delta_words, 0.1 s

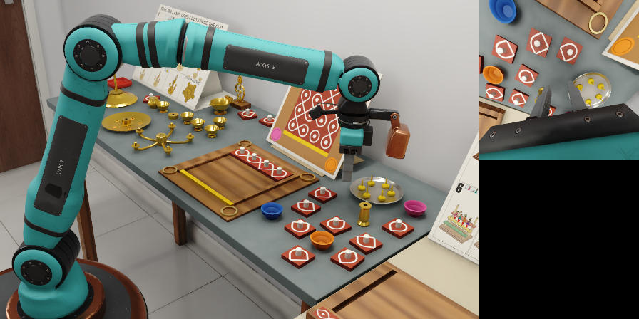R 244 607 1096, -1 100 1, 20 -1 98, 32. Camera 703, 0 46 89, 100 0 0

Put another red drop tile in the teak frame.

R right 60 down 3 near 52 cw 22
